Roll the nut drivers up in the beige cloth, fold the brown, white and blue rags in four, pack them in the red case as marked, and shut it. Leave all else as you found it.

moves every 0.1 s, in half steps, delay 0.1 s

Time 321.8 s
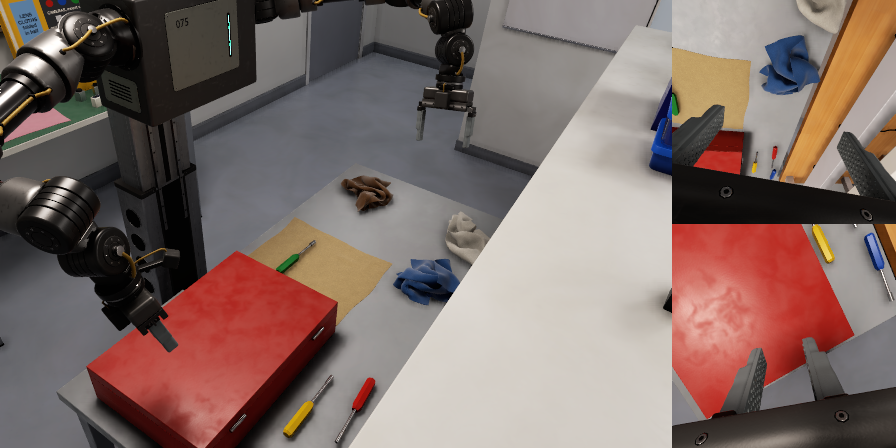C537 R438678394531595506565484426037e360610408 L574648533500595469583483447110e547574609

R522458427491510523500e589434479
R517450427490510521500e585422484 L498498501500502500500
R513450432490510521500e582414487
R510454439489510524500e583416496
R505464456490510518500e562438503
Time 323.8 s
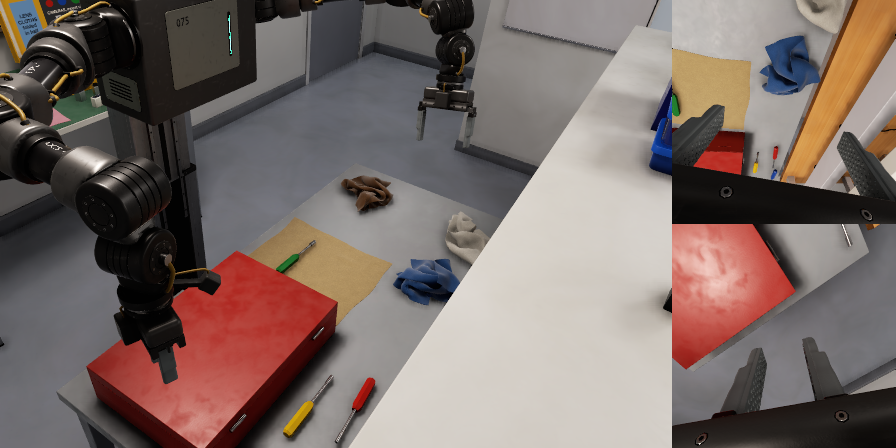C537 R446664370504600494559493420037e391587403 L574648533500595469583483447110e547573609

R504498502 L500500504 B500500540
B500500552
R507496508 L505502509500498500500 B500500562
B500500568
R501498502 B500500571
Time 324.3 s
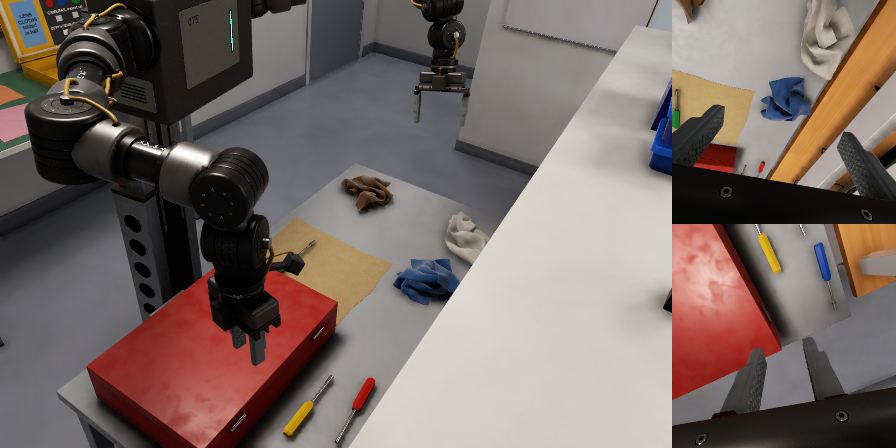C537 R481664382505600495573493432037e416587403 L576648565506595470591483463110e537573631

B500500567
R497500499500498500500 B500500563
B500500552
B500500540
R497502496 B500500527
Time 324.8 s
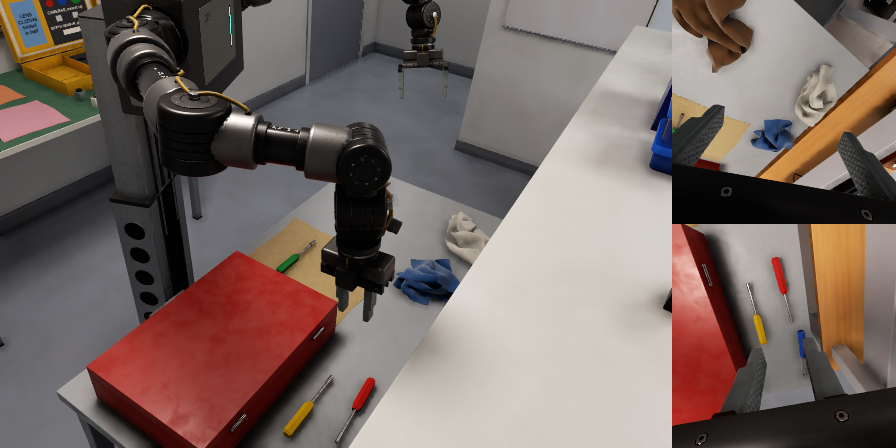C537 R520663405506600496587493451037e455587411 L571648606513595472597483486110e516573662

R497502494500502500500 L497498494
R495502493 L499498492500502500500
hold
R498500498
hold
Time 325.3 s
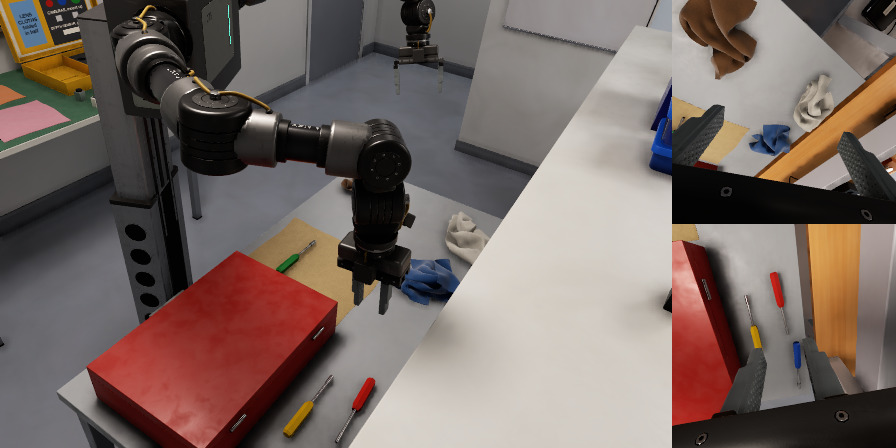C537 R524664407506600497588493453037e462587414 L569648610513595472598483488110e512573667

hold
hold
hold
hold
hold
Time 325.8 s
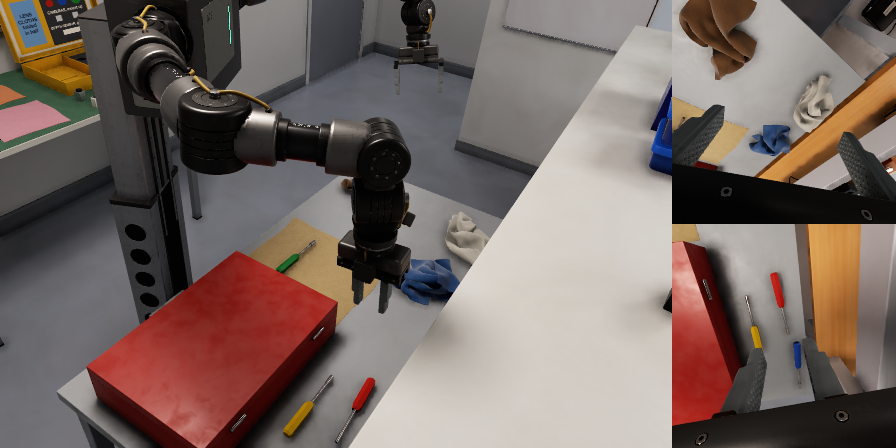C537 R524664408506600497588493453037e461587414 L569648610513595472598483488110e512573667

R500506500e500506500 L500506500e500506500
R500516502e500518500 L500518502e500518500
R500530502e500530500 L500532502e500532500
R500542500e500542500 L500542500e500542500
R500552498e500550500 L500550500e500548500
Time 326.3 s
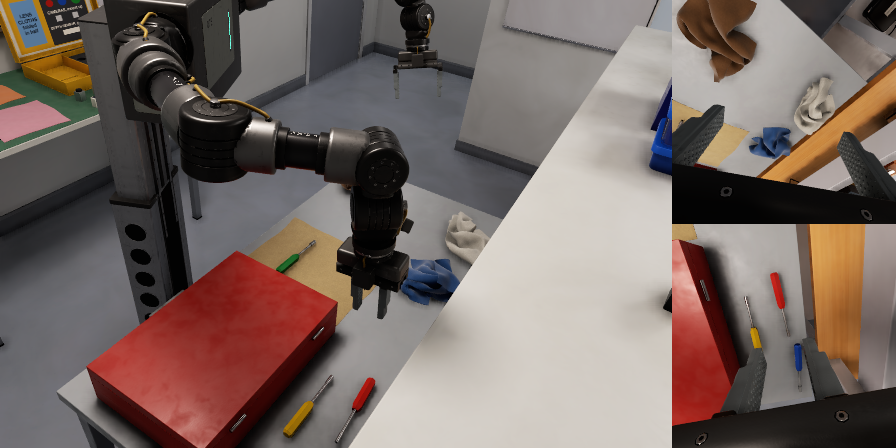C537 R524668408506600496588493453037e461590414 L569653610513595472598483488110e512577667

R500560500e500556500 L500560500e500556500
R500554500e500552500 L500556500e500554500
R500548500e500548500 L500550500e500550500
R500548500e500548500 L498548500e500548500
R498550500e500548500 L498548500e500548500
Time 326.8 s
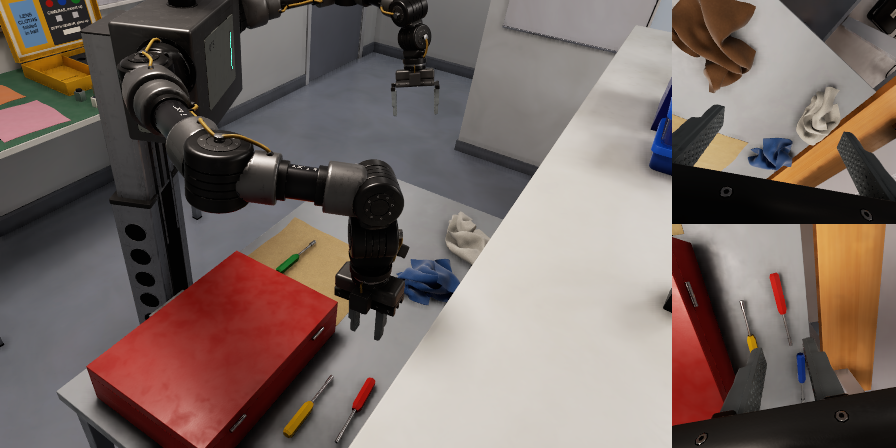C537 R524682407506600497588493453037e461603414 L569667610513595472598483488110e512590667

R500546500e500548500 L500546500e500548500
R500546500e500548500 L500548500e500548500
R500546500e500546500 L500546500e500546500
R500542500e500544500 L500542500e500542500
R500540500e500542500 L500540500e500542500
